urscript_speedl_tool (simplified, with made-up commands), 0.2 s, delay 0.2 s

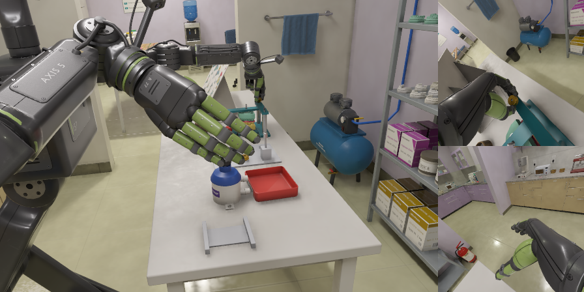R 8 169 444, 70 66 27, 36 0 -93, 96, tips 15 -12 123, 21 106 124, 4 106 125, -13 107 122, -28 104 102. L 138 374 1293, 0 100 1, -22 1 -97, 16, tips 8 -31 124, 27 -59 125, 12 -66 126, -9 -42 62, -21 -41 56. Base. Camera 497, -2 41 91, 100 6 0

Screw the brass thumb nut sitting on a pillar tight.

right: speedl(in_tool([0.000, 0.000, 0.000, 0.00, 0.00, 0.00]), a=5)
right: rq_move(0)
right: set_thumb([0.000, 0.000, 0.000])
right: set_index([0.000, 0.000, 0.000])
right: set_middle([0.000, 0.000, 0.000])
right: set_ring([0.000, 0.000, 0.000])
right: set_little([0.000, 0.000, 0.000])
left: speedl(in_tool([0.000, 0.000, 0.000, 0.00, 0.00, 0.00]), a=5)
left: rq_move(183)
left: set_thumb([0.037, 0.010, 0.001])
left: set_index([-0.025, -0.022, 0.000])
left: set_middle([-0.035, 0.009, 0.003])
left: set_ring([0.000, 0.000, 0.000])
left: set_little([0.000, 0.000, 0.000])
set_base([0.000, 0.000, 0.00])
